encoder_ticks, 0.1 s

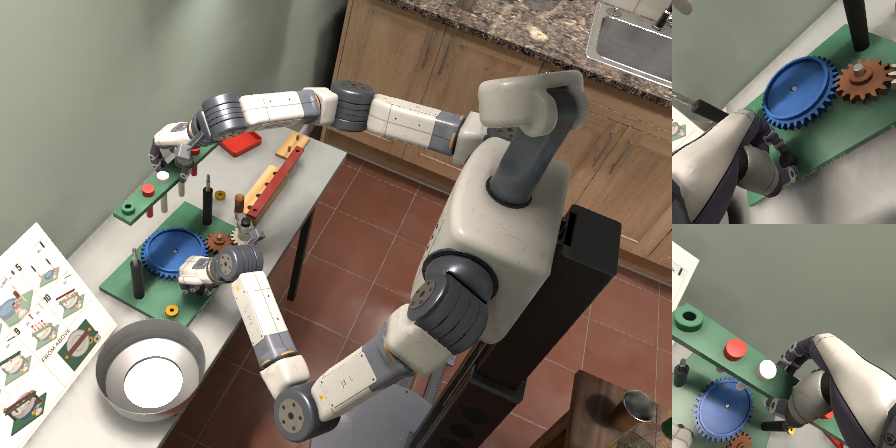R joints 82 4 -71 70 40 -88 62, 679 47 307, 3 -1 -100, 100 -6 3, 35, tips 16 22 124, 24 72 125, 6 72 125, -10 43 56, -22 42 51. L joints 24 20 -38 98 10 -74 37, 569 115 45, 0 0 -100, -100 7 0, 6, tips 16 -32 124, 16 -62 124, 7 -45 62, -10 -43 56, -22 -42 51. Torso joints 766. Base. Camera 154 828 1227, 14 -66 -74, -91 -38 17
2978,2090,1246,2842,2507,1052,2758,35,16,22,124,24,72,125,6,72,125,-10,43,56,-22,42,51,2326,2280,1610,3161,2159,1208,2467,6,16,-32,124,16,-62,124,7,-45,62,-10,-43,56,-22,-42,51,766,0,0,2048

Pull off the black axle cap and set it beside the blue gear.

2979,2091,1246,2844,2507,1049,2759,20,20,65,106,21,48,117,5,51,117,-11,43,56,-21,41,51,2318,2279,1607,3149,2150,1227,2469,0,19,-59,112,20,-36,113,7,-45,62,-10,-43,56,-22,-42,51,766,0,0,2048
